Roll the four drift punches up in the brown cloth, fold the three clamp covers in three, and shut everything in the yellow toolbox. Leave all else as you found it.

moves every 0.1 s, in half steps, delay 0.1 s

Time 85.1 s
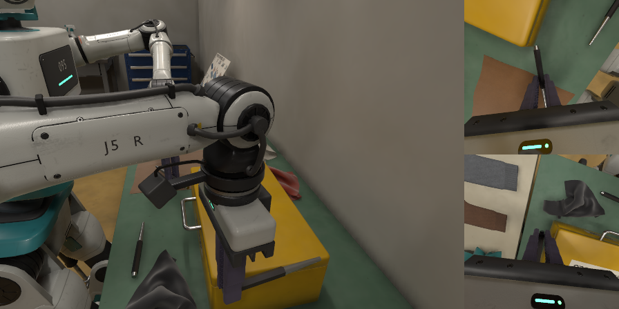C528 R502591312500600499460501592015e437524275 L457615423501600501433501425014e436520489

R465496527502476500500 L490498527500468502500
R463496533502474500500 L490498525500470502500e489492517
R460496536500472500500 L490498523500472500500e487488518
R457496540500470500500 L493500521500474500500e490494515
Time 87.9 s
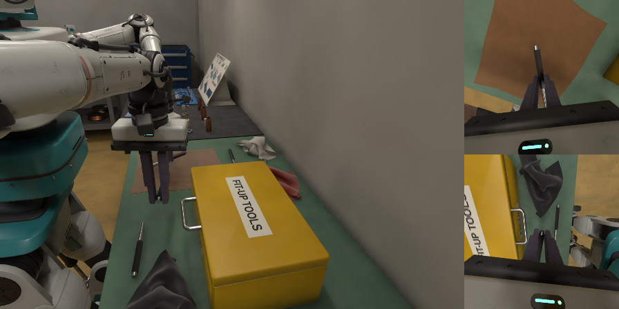C528 R465591364500600500400500494015e452514290 L447616451500600500574500433014e419516512

L496500512500474500500
L494502511500472500500e491496507
L494502513500472500500e491494507
L496500514500472500500
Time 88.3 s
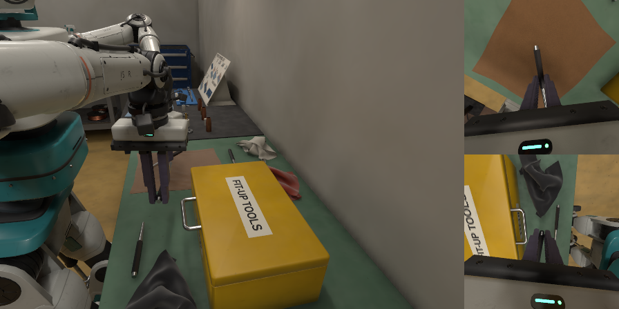C528 R465591364500600500400500494015e452514290 L446616454500600500587500450014e416516514

L496500512500472500500
L496502512500472500500
L496502514500472500500
L496502514500472500500
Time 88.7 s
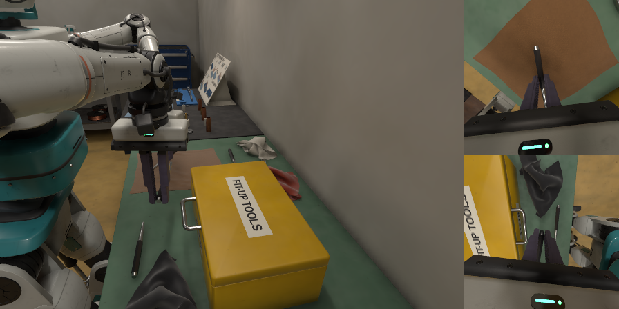C528 R465591364500600500400500494015e452514290 L446617457500600500596500471014e414516516

L494502513500472500500
L494502513502472500500
L496502514502472500500
L496504514500472500500
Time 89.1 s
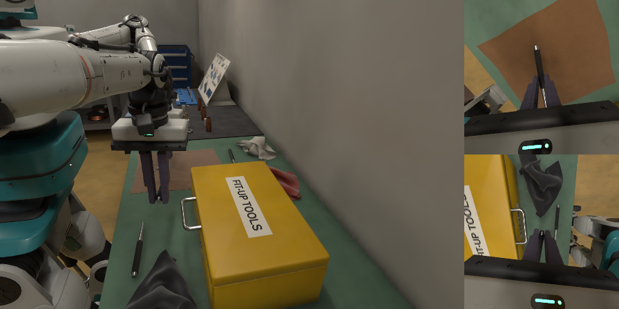C528 R465591364500600500400500494015e452514290 L444617460500600501600500492014e412517518

L494510513500472500500
L494524513500470500500
L496538514500468500500e492538515
L498540512500476498500e489550517
